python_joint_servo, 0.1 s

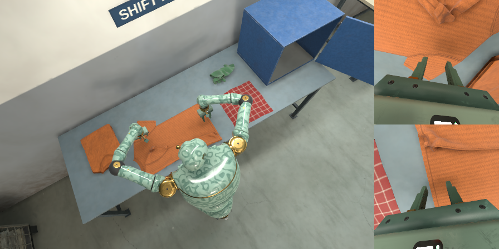R joints 104 50 -100 107 136 -108 91, 443 -233 83, -25 1 -97, 0 100 1, 46. L joints -55 136 56 98 120 -77 71, 563 260 111, 15 -1 -99, 0 100 -1, 45. Torso joints 246. Base. Camera -137 81 1547, 39 -10 -92, -48 -87 -11
right.servo_j([1.816, 0.865, -1.742, 1.870, 2.380, -1.891, 1.595])
right.gripper.move(0.046)
left.servo_j([-0.958, 2.370, 0.975, 1.712, 2.088, -1.336, 1.235])
left.gripper.move(0.045)
torso.move(0.246)
base.move(0.000, 0.000, 0.000)

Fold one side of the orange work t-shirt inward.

left.servo_j([-0.957, 2.368, 0.973, 1.719, 2.085, -1.335, 1.238])
left.gripper.move(0.048)
